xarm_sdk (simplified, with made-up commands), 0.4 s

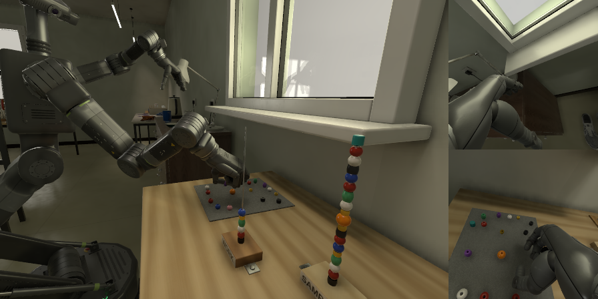R 396 -600 57, 22 22 -95, 70 -72 0, 17, tips 17 24 107, 17 69 108, 6 44 74, -10 40 66, -21 39 59. L 497 -86 362, 0 0 -100, -100 0 0, 96, tips 15 12 123, 21 -106 124, 4 -106 125, -13 -107 122, -28 -104 102. Camera -2 -1010 315, 65 72 -25, 74 -67 2
right.set_servo_cartesian([396.4, -600.4, 57.2, -179.9, -18.3, 44.2])
right.set_gripper_position(154)
right.move_thumb(16.8, 24.0, 106.7)
right.move_index(17.2, 69.3, 108.1)
right.move_middle(5.8, 43.5, 74.4)
right.move_ring(-9.8, 39.7, 65.6)
right.move_little(-21.3, 39.4, 59.1)
left.set_servo_cartesian([496.9, -85.8, 362.1, 179.9, 0.1, -90.0])
left.set_gripper_position(850)
left.move_thumb(15.1, 12.0, 123.1)
left.move_index(21.1, -105.7, 124.2)
left.move_middle(4.0, -106.2, 125.3)
left.move_ring(-12.5, -106.9, 121.6)
left.move_little(-28.1, -104.4, 102.2)

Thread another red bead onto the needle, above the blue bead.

right.set_servo_cartesian([490.8, -561.8, 47.7, -180.0, -18.1, 41.9])
right.move_thumb(16.7, 24.1, 106.7)
right.move_index(17.1, 69.5, 108.2)
right.move_middle(5.8, 43.6, 74.6)
right.move_ring(-9.9, 39.8, 65.6)
right.move_little(-21.1, 39.3, 59.2)
left.set_servo_cartesian([496.7, -85.8, 362.4, 179.9, 0.0, -90.0])
